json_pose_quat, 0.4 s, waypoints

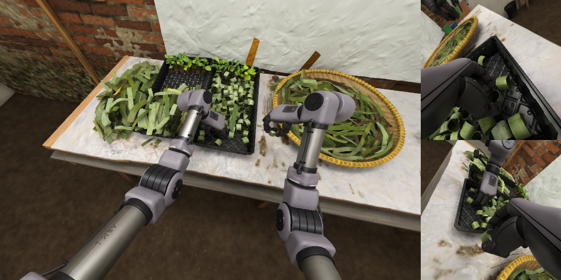R 616 -149 163, 0 0 -100, 42 91 0, 23, tips 14 26 125, 22 64 125, 5 65 125, -12 42 59, -27 39 54. L 636 73 32, 0 0 -100, -8 100 0, 35, tips 15 -21 124, 23 -72 125, 5 -71 125, -11 -40 65, -27 -38 59. Base. Head 11 60. Camera 225 13 711, 49 10 -87, 20 -98 0
{"right": {"position": [0.616, -0.149, 0.163], "rotation": [0.002, -0.215, -0.977, 0.001], "gripper": 0.023, "thumb": [0.014, 0.026, 0.125], "index": [0.022, 0.064, 0.125], "middle": [0.005, 0.065, 0.125], "ring": [-0.012, 0.042, 0.059], "little": [-0.027, 0.039, 0.054]}, "left": {"position": [0.636, 0.073, 0.032], "rotation": [0.000, 0.038, -0.999, -0.001], "gripper": 0.035, "thumb": [0.015, -0.021, 0.124], "index": [0.023, -0.072, 0.125], "middle": [0.005, -0.071, 0.125], "ring": [-0.011, -0.040, 0.065], "little": [-0.027, -0.038, 0.059]}, "base": [0.000, 0.000, 0.000], "head": [0.200, 1.051]}

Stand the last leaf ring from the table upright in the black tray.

{"right": {"position": [0.611, -0.096, 0.159], "rotation": [0.002, -0.172, -0.985, 0.001], "gripper": 0.009, "thumb": [0.015, 0.029, 0.124], "index": [0.022, 0.063, 0.125], "middle": [0.005, 0.064, 0.125], "ring": [-0.012, 0.041, 0.061], "little": [-0.027, 0.039, 0.055]}, "left": {"position": [0.636, 0.077, 0.094], "rotation": [0.001, 0.039, -0.999, -0.002], "ring": [-0.012, -0.040, 0.066], "little": [-0.027, -0.037, 0.059]}}
